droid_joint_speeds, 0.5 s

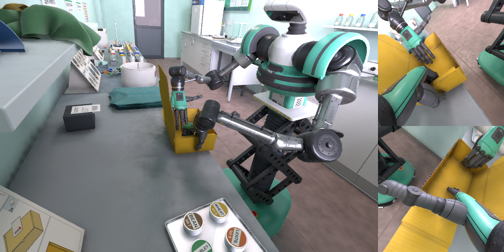R joints 40 27 -30 98 54 -100 -49, 474 -151 804, -4 -33 -94, 7 94 -33, 96, tips 122 1 32, 26 142 100, 5 156 98, -18 145 97, -39 122 87. L joints 42 31 -33 93 75 -86 -59, 483 113 808, 1 1 -100, 4 100 1, 9, tips 15 -37 122, 20 -61 125, 3 -61 124, -12 -62 120, -28 -61 109. Torso joints 224. Base. Camera 733 662 1244, -31 -81 -50, -95 32 7

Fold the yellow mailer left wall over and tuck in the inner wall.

[0.00, 0.00, 0.00, 0.01, 0.00, 0.00, 0.00, 0.00, 0.000, 0.000, 0.000, 0.000, 0.000, 0.000, 0.000, 0.000, 0.000, 0.000, 0.000, 0.000, 0.000, 0.000, 0.000, 0.00, 0.00, 0.00, 0.01, 0.00, 0.00, 0.01, 0.79, 0.000, 0.015, 0.004, 0.001, -0.008, 0.002, 0.000, -0.009, 0.002, 0.000, -0.004, 0.002, 0.000, -0.014, 0.000, 0.000, 0.000, 0.000, 0.000]
